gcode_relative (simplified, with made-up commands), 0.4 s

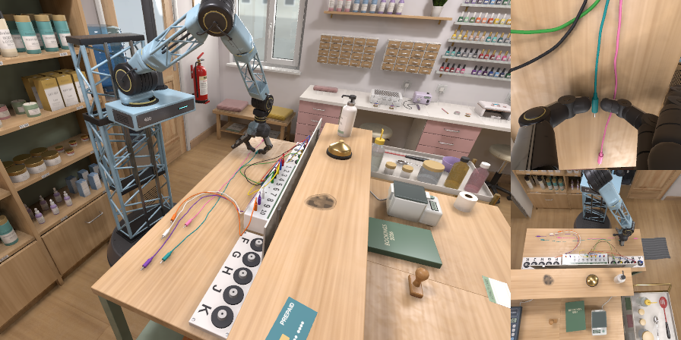R 482 349 11, -6 -1 -100, -97 -22 6, 14, tips 0 -20 158, 30 123 159, 0 17 160, -30 125 157. Camera 1168 -727 682, -46 72 -52, 83 56 4

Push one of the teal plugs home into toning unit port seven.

G91 G1 X0.3 Y0.4 Z-6.0 A0.0 B0.0 C0.0 S14.2
